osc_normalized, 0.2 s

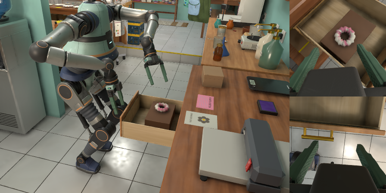R 330 -357 110, 25 1 -97, 1 -100 -1, 80. L 490 -169 197, 46 -46 -76, -71 -71 0, 80. Camera 700 -1313 746, -21 85 -49, 96 26 4

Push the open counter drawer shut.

[0.000, 0.000, 0.000, 0.000, 0.000, 0.000, -1.00, -0.062, 0.160, 0.136, 0.000, 0.000, 0.000, -0.99]
